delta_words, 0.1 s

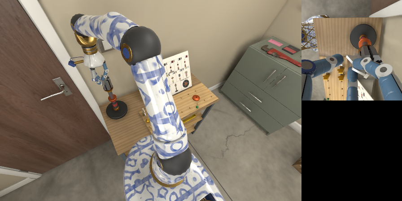R -259 486 486, -2 99 -10, 2 10 99, 13, tips 0 -24 147, 8 6 147, -8 6 146. Base. Head -29 54. Camera 867, 0 81 58, 100 0 0

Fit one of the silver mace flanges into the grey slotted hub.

R down 26 away 1 close 3i485498493m516497492 B500500500 E500500
